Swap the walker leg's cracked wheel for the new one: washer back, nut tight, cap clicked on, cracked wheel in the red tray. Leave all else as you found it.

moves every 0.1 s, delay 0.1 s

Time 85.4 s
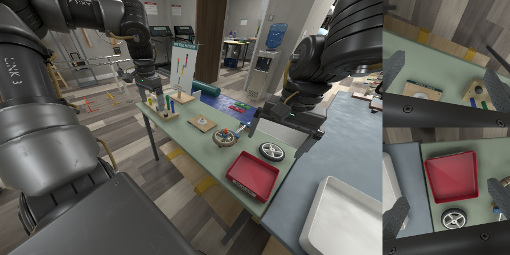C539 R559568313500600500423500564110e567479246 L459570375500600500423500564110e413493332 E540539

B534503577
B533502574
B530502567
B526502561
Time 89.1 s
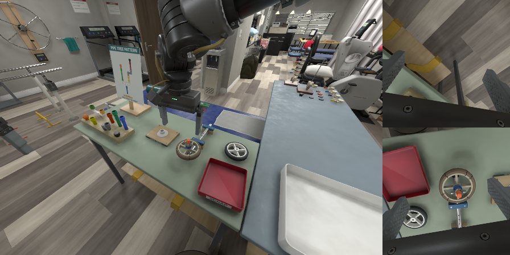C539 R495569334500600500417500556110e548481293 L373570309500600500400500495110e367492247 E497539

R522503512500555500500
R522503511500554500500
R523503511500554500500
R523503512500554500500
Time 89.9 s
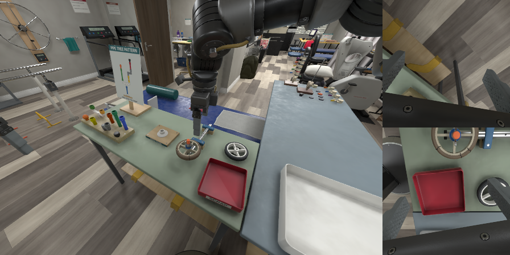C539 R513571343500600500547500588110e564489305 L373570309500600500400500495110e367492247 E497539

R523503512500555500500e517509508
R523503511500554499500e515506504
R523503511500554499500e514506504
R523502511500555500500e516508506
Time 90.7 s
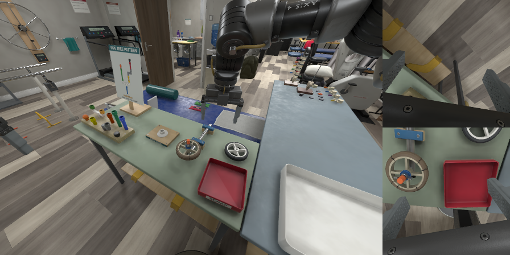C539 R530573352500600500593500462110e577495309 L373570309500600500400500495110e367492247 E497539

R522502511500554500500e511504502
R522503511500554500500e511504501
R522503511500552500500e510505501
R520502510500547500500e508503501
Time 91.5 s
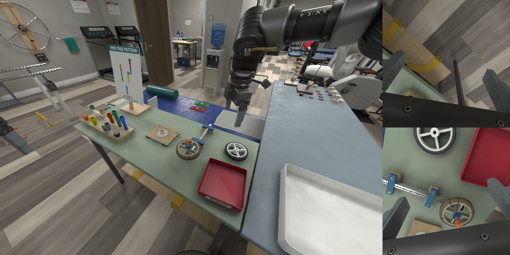C539 R543575359500600500507500400110e583497310 L373570309500600500400500495110e367492247 E497539

hold
hold
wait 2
L500501500500500499500
L501502499501501498500
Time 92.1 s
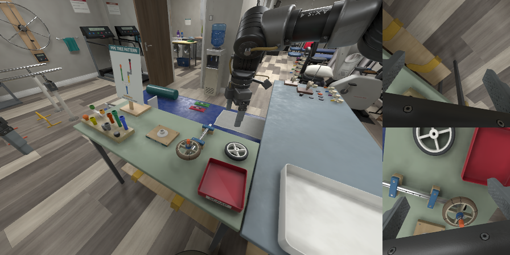C539 R544575359500600500504500400110e583497310 L373570309500600500400500495110e367492247 E497539

L501503498501501496500
L501504498502502494500
L502506497503503492500
L503508497504503490500
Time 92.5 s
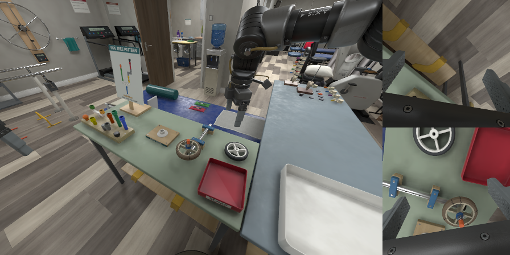C539 R544575359500600500505500400110e583497310 L373572308508600503400508498110e363496244 E497539

L505510497504504489500
L507511498505505487500e482522485
L509511499506506485500e481526484
L512511500507507483500e479532484
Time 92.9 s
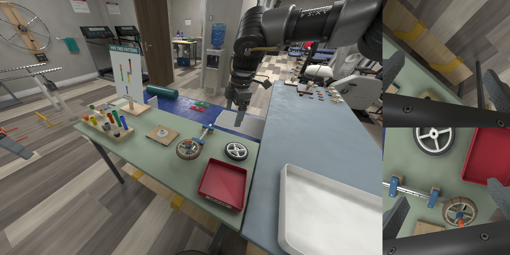C539 R544575359500600500505500400110e583497310 L376576307525597508403524505110e356505238 E497539

L515512501509508482500e478538485
L518512502510510481500
L522512503512511480500
L526510505513512478500
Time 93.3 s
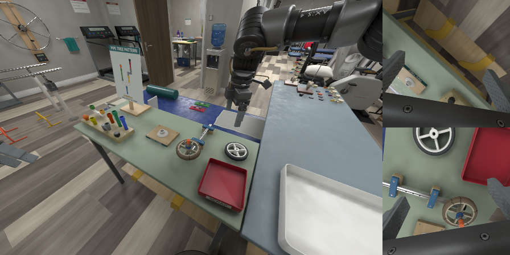C539 R544575359500600500505500400110e583497310 L382581308550586515414546522110e347521233 E497539

L530508507514513477500e483556495
L533507505512512475500e487558499
L535511489496506473500e490557502
L533515469471499472500
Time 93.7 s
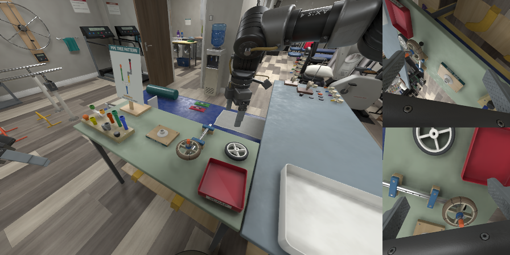C539 R544575359500600500505500400110e583497310 L395584309577562515437568539110e342543232 E497539

L530514456451495473500
L526508459448497477500
L525504475460501480500e501539517
L523503494479506484500e503536527
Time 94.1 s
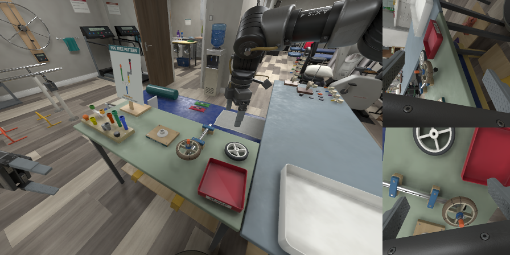C539 R544575359500600500505500400110e583497310 L404588295592538490461592491110e341555234 E497539

L525501508491509487500e507534537
L529500515496510488500e508531543
L530498517498510491500e510522543
L532496517499512492500e513515548
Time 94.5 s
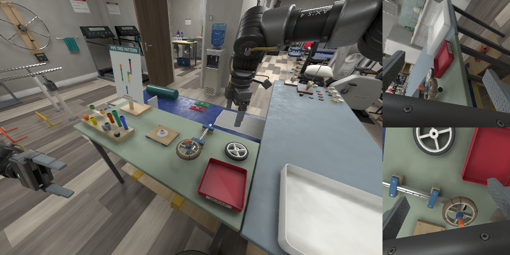C539 R544575359500600500504500400110e583497310 L416589299595518474477596483110e344570250 E497539

L536496520502513495500e517511555
L545502529508514496500e525507563
L555508537515514498500e533504571
L562511539520515500500e540494573
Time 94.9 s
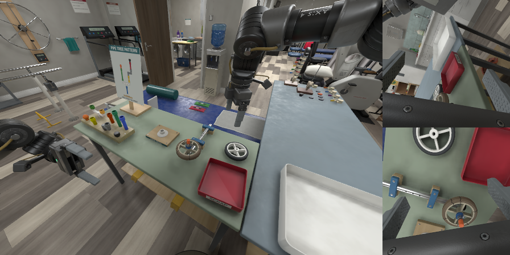C539 R544575359500600500505500400110e583497310 L433589310589516458480598496110e353573275 E497539

L564509536522515502500e544485571
L563508531522515505500e548477564
L560508527523515507500e551471558
L556508524524515508500e552465551
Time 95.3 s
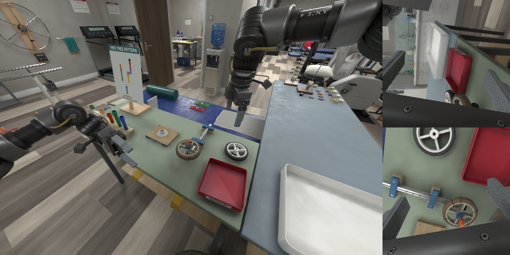C539 R544575359500600500505500400110e583497310 L457592322578534447478593529110e372565301 E497539

L551507523524515509500e554458543
L546507522524515511500e556453535
L540506521524515513500e557452529
L534505521524515513500e556452521
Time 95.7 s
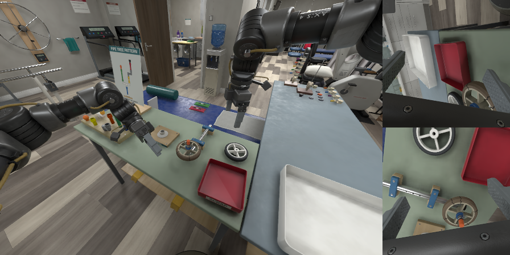C539 R544576359500600500505500400110e583497310 L475596331560561448476576561110e394548316 E497539

L528502522524515514500e556452515
L522502522523514514500e552454508
L518499523522513514500e551457503
L513497524521512514500e547460498
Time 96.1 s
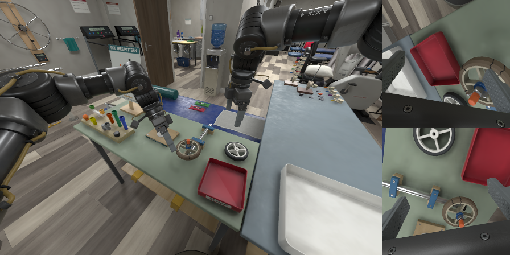C539 R544575359500600500504500400110e583497310 L484596338540582459479552583110e410534320 E497539

L510494523520511513500e544464495
L507492523519510513500e539467492
L505491522517509512500e536472491
L503490520515508511500e532476490
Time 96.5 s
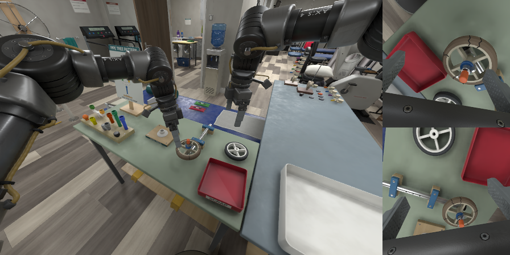C539 R544575359500600500504500400110e583497310 L488593349517597480486522596110e432517318 E497539

L502490518513507510500e528479490
L501489516511506509500
L500490513510505507500
L500492510508504506500
